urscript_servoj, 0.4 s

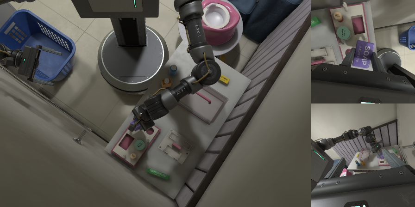R joints 23 76 -9 133 -28 27 -83, 412 -230 431, 26 96 -13, 94 -28 -18, 110. L joints 81 19 -85 83 -72 -10 -88, 596 77 138, 16 -26 -95, -85 -52 0, 47. Torso joints 764. Base. Camera 730 144 1445, -17 1 -99, 1 100 1
servoj([0.3932, 1.3204, -0.1504, 2.3296, -0.4830, 0.4800, -1.4547]) # right
rq_move(0) # right
servoj([1.4073, 0.3294, -1.4907, 1.4515, -1.2637, -0.1743, -1.5312]) # left
rq_move(145) # left
set_torso([0.764])
set_base([0.000, 0.000, 0.0000])

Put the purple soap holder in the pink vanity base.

servoj([0.3941, 1.3202, -0.1507, 2.3292, -0.4834, 0.4805, -1.4545]) # right
servoj([1.4512, 0.0878, -1.5073, 1.0441, -1.2415, -0.1949, -1.3961]) # left
rq_move(168) # left
set_base([0.000, 0.000, 0.0004])
